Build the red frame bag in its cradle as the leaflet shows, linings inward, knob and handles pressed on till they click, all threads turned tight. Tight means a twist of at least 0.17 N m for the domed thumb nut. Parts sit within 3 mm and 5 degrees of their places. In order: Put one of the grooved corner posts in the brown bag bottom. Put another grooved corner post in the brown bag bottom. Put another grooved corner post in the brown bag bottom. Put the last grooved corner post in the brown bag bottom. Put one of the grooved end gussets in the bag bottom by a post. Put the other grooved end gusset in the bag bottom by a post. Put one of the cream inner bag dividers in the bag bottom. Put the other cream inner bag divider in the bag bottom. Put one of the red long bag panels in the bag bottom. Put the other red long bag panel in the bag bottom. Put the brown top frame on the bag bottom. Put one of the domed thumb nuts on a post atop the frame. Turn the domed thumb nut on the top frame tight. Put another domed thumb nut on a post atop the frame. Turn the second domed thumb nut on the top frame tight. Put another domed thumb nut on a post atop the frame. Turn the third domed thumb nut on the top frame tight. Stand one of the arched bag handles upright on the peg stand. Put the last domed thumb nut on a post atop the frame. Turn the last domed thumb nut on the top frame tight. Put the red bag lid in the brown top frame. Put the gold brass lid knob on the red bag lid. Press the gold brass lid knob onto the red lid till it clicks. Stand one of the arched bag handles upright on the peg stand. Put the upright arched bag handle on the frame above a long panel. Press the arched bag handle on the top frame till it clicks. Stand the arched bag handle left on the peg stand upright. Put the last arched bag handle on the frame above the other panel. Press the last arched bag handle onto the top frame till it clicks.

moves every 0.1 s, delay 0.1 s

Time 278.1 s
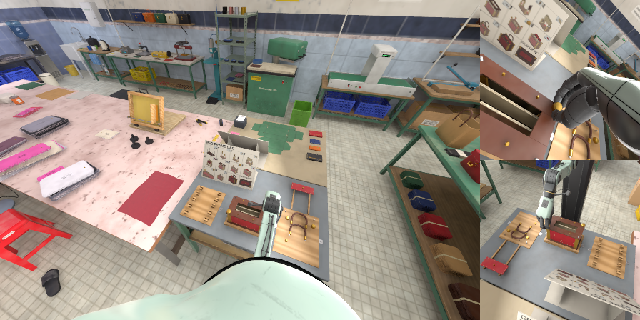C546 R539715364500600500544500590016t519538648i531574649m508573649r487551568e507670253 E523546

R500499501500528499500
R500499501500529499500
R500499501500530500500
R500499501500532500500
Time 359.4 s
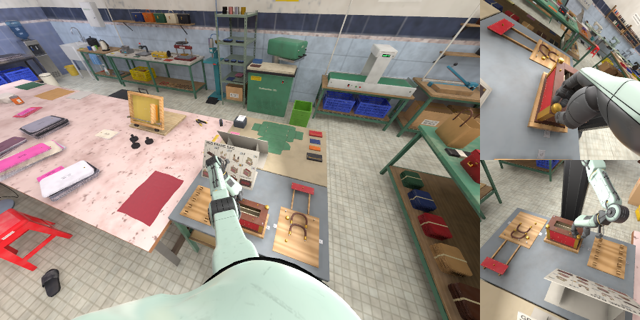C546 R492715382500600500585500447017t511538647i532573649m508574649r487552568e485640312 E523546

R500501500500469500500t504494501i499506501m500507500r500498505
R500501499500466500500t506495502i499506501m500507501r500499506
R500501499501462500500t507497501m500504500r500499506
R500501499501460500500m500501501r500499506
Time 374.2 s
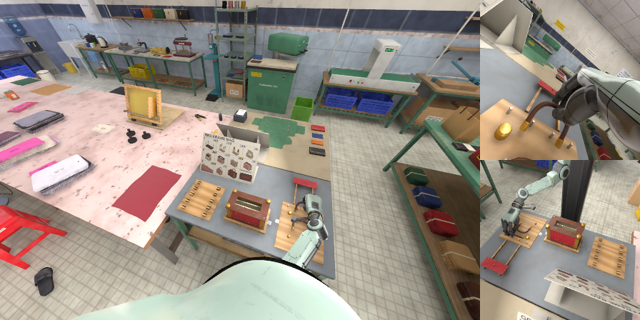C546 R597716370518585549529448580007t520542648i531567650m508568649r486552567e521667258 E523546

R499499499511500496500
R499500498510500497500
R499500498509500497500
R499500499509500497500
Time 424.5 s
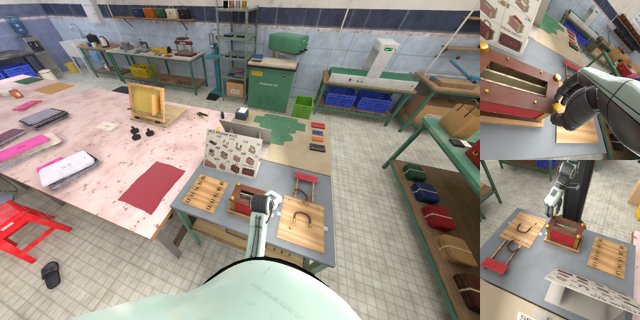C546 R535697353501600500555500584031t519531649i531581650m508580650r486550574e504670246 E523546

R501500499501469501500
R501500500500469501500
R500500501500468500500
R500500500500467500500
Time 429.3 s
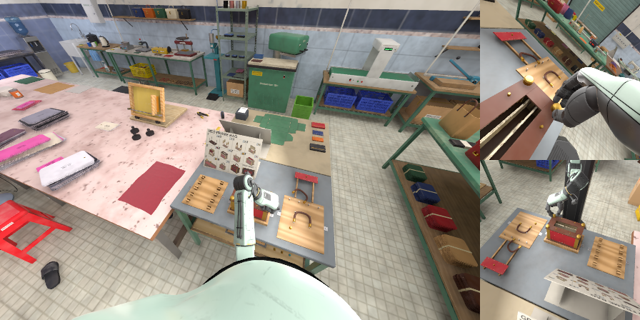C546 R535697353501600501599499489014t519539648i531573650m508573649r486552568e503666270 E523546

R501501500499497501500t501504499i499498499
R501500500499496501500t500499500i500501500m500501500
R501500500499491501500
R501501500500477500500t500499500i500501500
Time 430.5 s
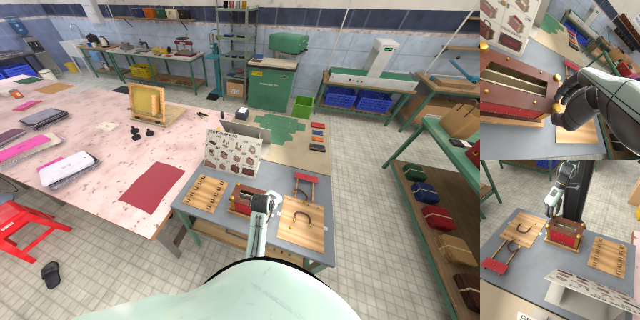C546 R535697353501600500555500584031t519531648i531581650m508581650r486550575e504670246 E523546

R500500499501469501500t501500500r500499503
R500500500500469501500
R501500500500468500500r500500501
R501500500500467500500
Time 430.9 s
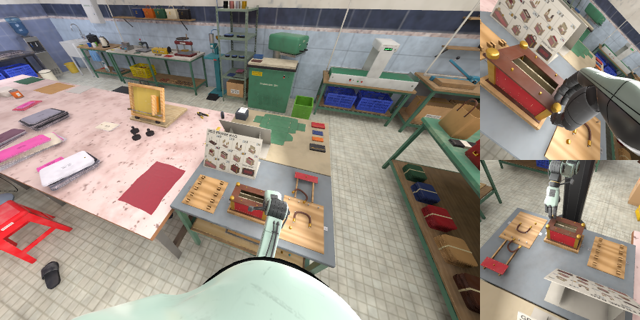C546 R535697353501600500509500600031t519531649i531581650m508581650r486549579e506670249 E523546

R500500500500467501500
R500500500500465501500
R501500500499461501500
R501500501499458501500
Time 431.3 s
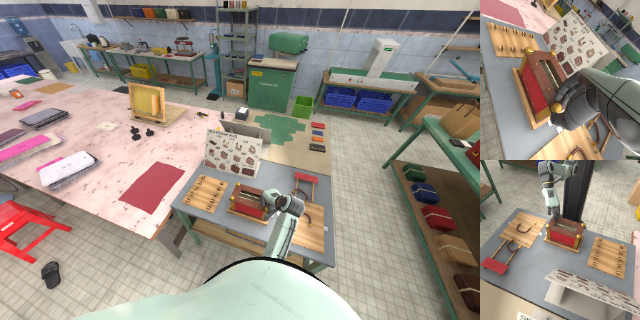C546 R535697353501600501457500590031t519531649i531581650m508581650r486549580e513668259 E523546

R501500501499455501500
R500500500499457501500
R500502500499474501500
R500503500
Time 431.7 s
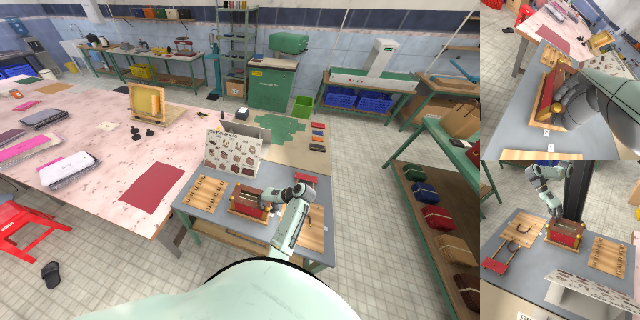C546 R535697353500600501412499548031t519531649i531581650m508581650r486549580e522664272 E523546

R500502499
hold
R500501500500500500500
hold
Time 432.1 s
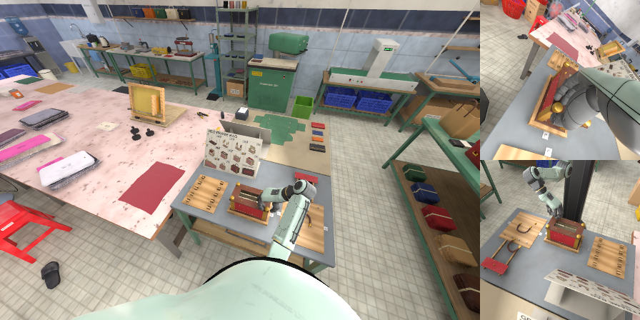C546 R536698353499600500411499546030t519531649i531581650m508581650r486549580e522664273 E523546

hold
R500500500500501500500t500502500i500499500m500498500
R500499500t500505500i500496500m500495500
R500499500500502500500
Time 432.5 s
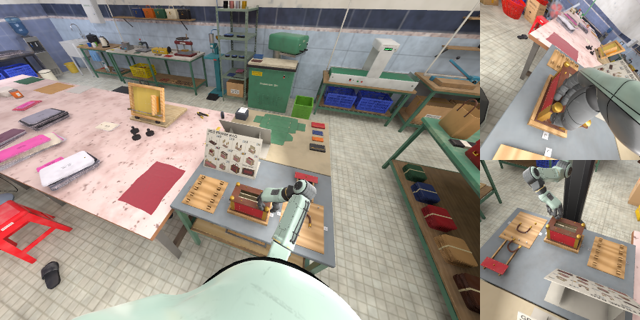C546 R535698353499600500411499547029t520532649i531580650m508580650r486549580e522664273 E523546

R500499500500503500500t500504500i500496500m500495500
R500500500500504499500t500504500i500496500m500495500
R500500500500507500500t500504500i500496500
R499500499500522500500t500504500i500496500m500500499
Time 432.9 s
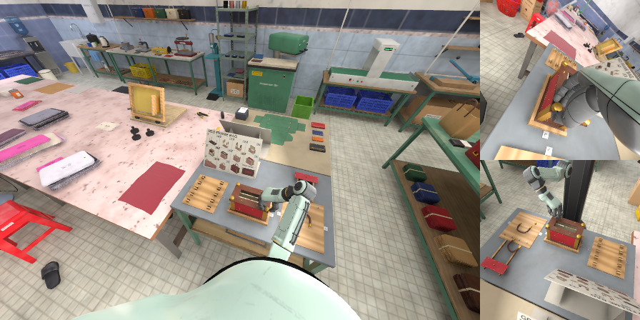C546 R535698353500600500414500551019t520537649i531575650m508575650r486549580e521665271 E523546

R500500499500538500500t501508498i499497499m500495498r500500499
R500500499500543500500t502517494i498494497m499491496r500500496
R499500499500542499500t503521492i498491496m499488495
R499500500501539499500t503520493r500500496
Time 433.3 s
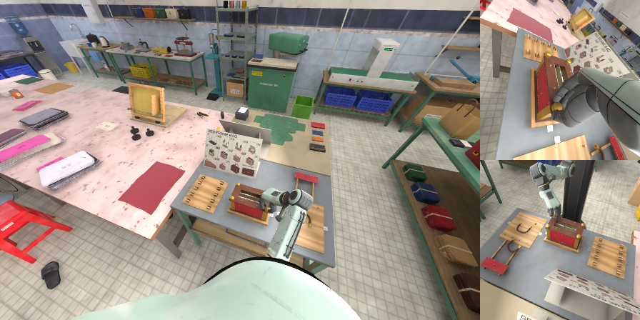C546 R536698353499600499453500588016t519539648i531574649m508574650r486549577e512669257 E523546

R499500500501536500500t503522493i498488497m500487495r500500497
R499499500501534500500t503523492r500500497
R499499500501532499500r500501497
R499499501500532499500t503522492m499489495r500501497
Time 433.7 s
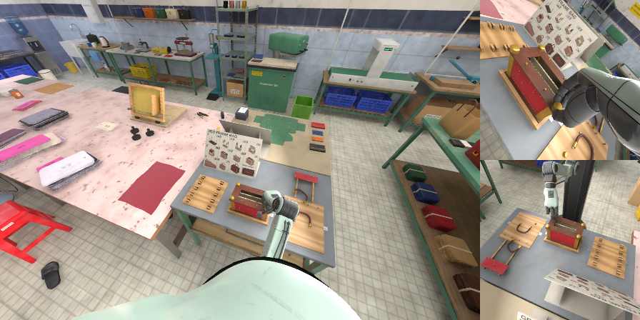C546 R535698353499600500506500600014t519540648i531574650m508573650r486549573e506670247 E523546

R499499501500532499500t503521493i498489496r500501497
R500499501501531499500t503520494i498490497m499490496r500501497
R500500501501531499500t503519494i498491497r500501497
R500500501500532500500t503519494m500491496
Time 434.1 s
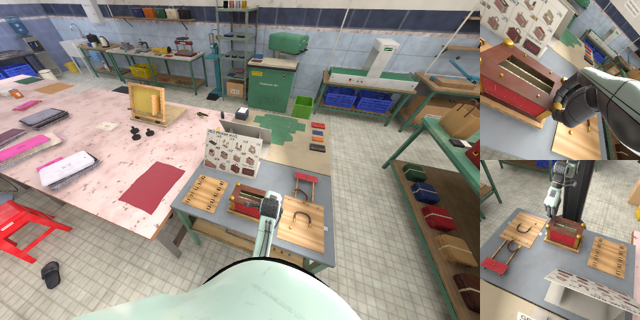C546 R535698353500600501552500586015t519539648i531573650m508572650r486550570e504670246 E523546

R500499501499533500500t503517495m500492497r500501498
R500499501499535499500i498492498r500501499
R501500501500537499500t504516495i498493498m500492497
R501500500500540500500
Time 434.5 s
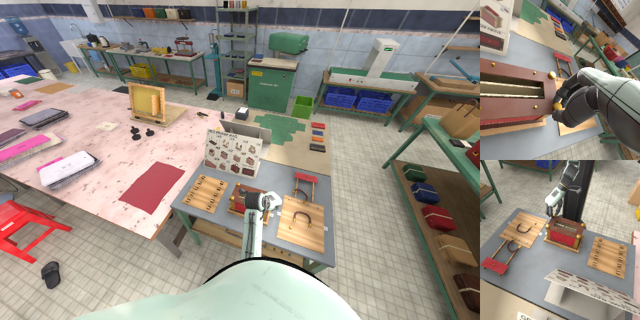C546 R535698353500600501587500549015t517539648i531573650m508573650r486551567e504670254 E523546

R501500500499543500500t506515496i499495498m500493497
R501500500498541500500t508514496
R500499501499525500500
R500499501499508500500t511513497m499496498
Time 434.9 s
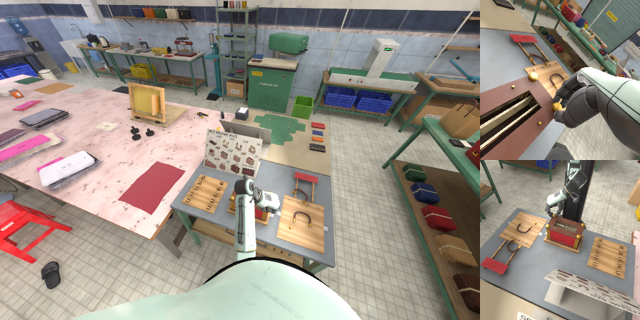C546 R535698353500600501600500492014t514539648i531573650m508571649r486551567e503667269 E523546

Rt511513497i498493498
Rt512514497m499495498
Rt508510498i498495499m500497499
R501498501500499500500t502503499i500498499m500499500
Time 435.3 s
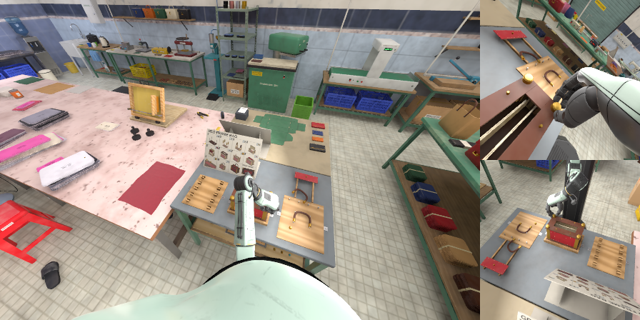C546 R535698353501600500599499489014t515539648i531574650m507570649r486551567e503667270 E523546

R501497501500498500500t499500500i500500499m500501500
R500497501500496500500t500499500m500501500
R500498501500490500500i500501500m500502500
R500500500499475501500t501499500i500502501
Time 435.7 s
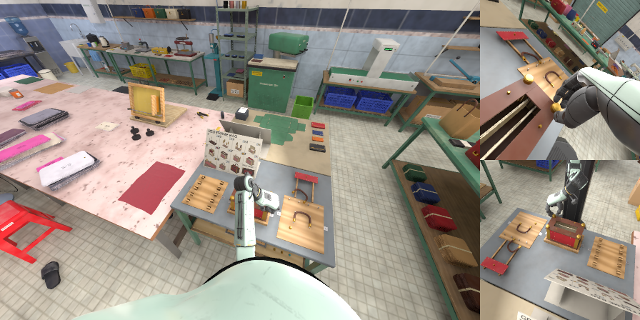C546 R535697353501600500600499495016t513538648i531574649m507571649r486551567e503667268 E523546

R500501499499463501500t501497500i500504501m500504500
R500500499501460500500t502494500i500506500m501510500r500498504
R500500499501460500500t503495500i500504500m501511500r500497507
R500500499501462500500t504497500m501506500r500497508
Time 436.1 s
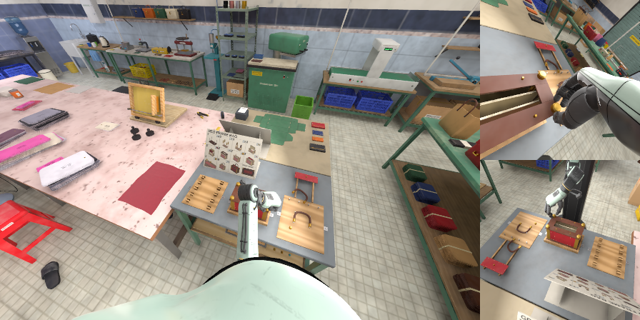C546 R535697353500600499588500547026t515534648i531579650m508578649r486550569e504670253 E523546

R500500499501465500500m500501500r500499507
R500501499501468500500i499500500r500500505
R501500500501479500500t501500501r500500504
hold
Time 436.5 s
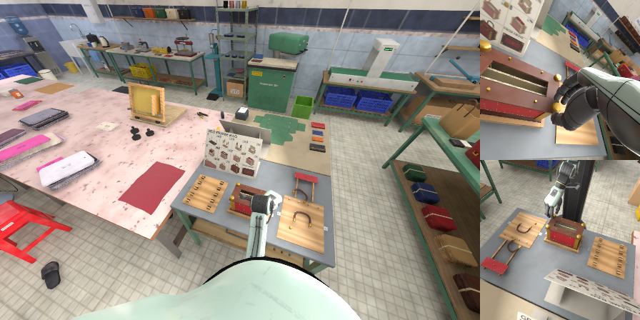C546 R535697353501600500555500584030t518532648i531580650m508582649r486548578e504670246 E523546

hold
Rt501500500
Rt501502500i500499500
R500502499t501506500i500495500m500497501
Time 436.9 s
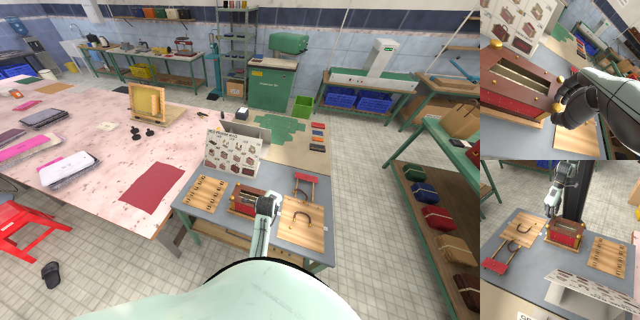C546 R535697353501600500552499585030t519532649i530581650m508581649r486548580e504670246 E523546

R500503499t500506500m500493501
R500502500500501500500t500506500i500495500
R500501500500502500500t500504500i500499500m500494500
R499501500500503500500t500503499i500498499m500499499
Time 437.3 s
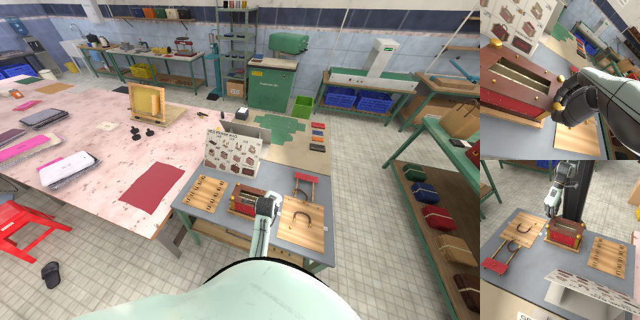C546 R535698353501600500553499585019t520537649i531576650m508575650r486548580e504670246 E523546

R499501500500506500500t501513496i499493498m500495497r500501498
R500501500500515500500t502521493i499489497m499492496r500500496
R500500500500526500500t503523491i498488496m499489495
R500500501500532500500t504523491i498488496r500500496
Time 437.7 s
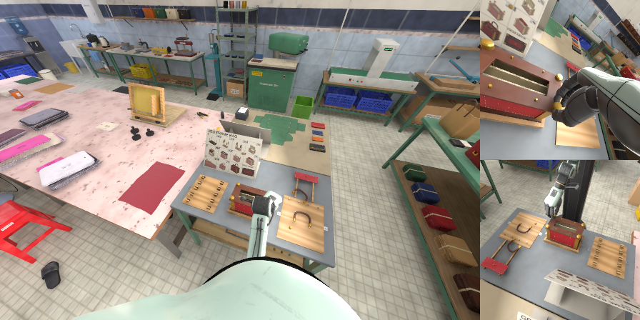C546 R535698353500600501568499574015t518540648i531575650m508573649r486549577e504670248 E523546

R500500501499535500500t505523492i497487496m500490496r500500497
R501499501499537500500t507523492r500500497
R502499500499541500500t510522492r500501497
R502499500499544500500
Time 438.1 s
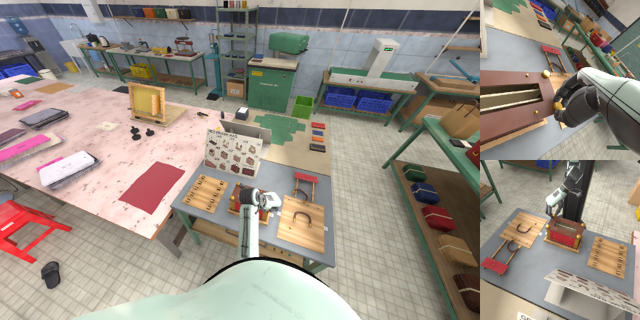C546 R535698353500600501596500528013t513541647i531573649m508573649r486548573e504669261 E523546

R501499499499534500500t513522493i498490497r500501497
R501499499499516500500t514521494r500501497
Rt515520494m499493497r500501497
Rt515518495i497490497m500496499r500501498
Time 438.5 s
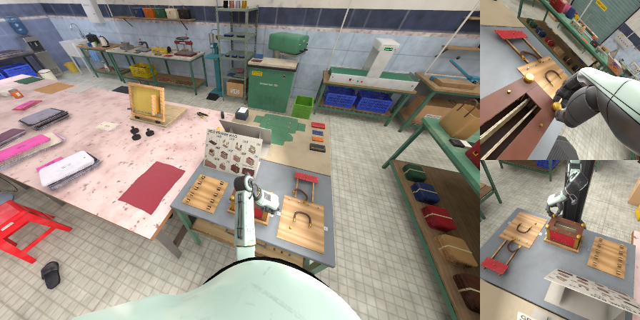C546 R535698353500600500599500489011t513542647i532574650m508570648r486550569e503666270 E523546

Rt513515496i497492497m500498499r500501498
Rt507507499i499496499m500499500r500501500
R501501501t499500500i500499500m500500499r500499501
Ri501500500
R501500501t500500499i500501500m500501500r500499501
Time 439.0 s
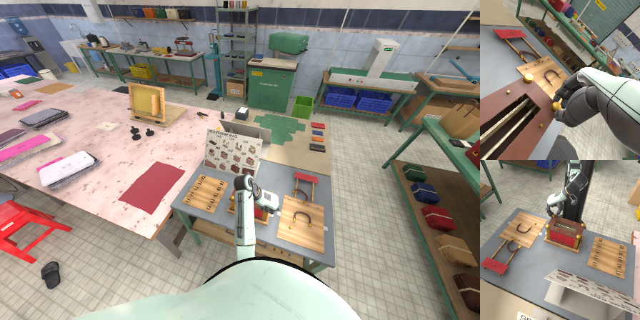C546 R535698353500600500599500489013t512540648i532575650m508570648r486551568e503666270 E523546

R501499501t501500500m500502501
R500498501t502499500i500502500
Rt503495500i500505499m500507500r500500501
Rt506491501i500506500m500511501r500499505
